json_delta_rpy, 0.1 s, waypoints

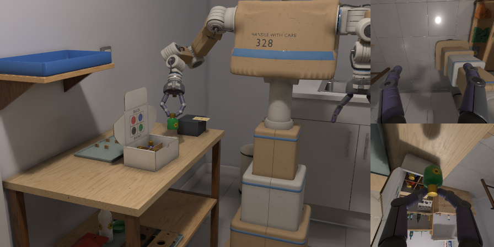R 233 -408 164, 56 17 -81, -31 95 -1, 17, tips 0 -17 145, 0 17 146. L 278 300 217, 0 0 -100, 0 -100 0, 126, tips 0 75 146, 0 -74 147. Base. Camera 1704 235 574, -89 -36 -27, -37 93 0

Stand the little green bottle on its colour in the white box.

{"right": {"position": {"x": 28.5, "y": 6.0, "z": 3.6}, "rotation": {"roll": 0.0, "pitch": -0.2, "yaw": -1.3}, "grip": 0.02, "thumb": {"thumb_x": 0.0, "thumb_y": 14.6, "thumb_z": -6.3}, "index": {"index_x": 0.0, "index_y": -22.7, "index_z": -10.2}}, "left": {"position": {"x": 0.4, "y": -0.1, "z": -0.2}}, "base": {"forward": -0.2, "left": 0.0, "turn_left": 0.0}}
